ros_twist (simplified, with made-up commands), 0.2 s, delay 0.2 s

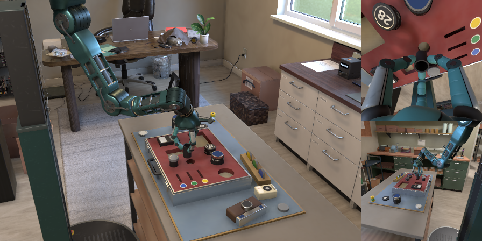R 438 -245 131, -1 1 -100, -82 -57 0, 29, tips 0 -23 152, 20 11 152, -20 11 152. Base. Camera 15 -1437 885, 28 85 -45, 95 -32 -1

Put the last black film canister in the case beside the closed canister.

twist: {linear: {x: 0.002, y: -0.004, z: -0.003}, angular: {x: 0.00, y: 0.00, z: 0.00}}
gripper: {position: 0.014}
thumb: {thumb_x: 0.000, thumb_y: 0.000, thumb_z: 0.000}
index: {index_x: 0.000, index_y: 0.000, index_z: 0.000}
middle: {middle_x: 0.000, middle_y: 0.000, middle_z: 0.000}
cmd_vel: {linear: {x: 0.000, y: 0.000}, angular: {z: 0.00}}
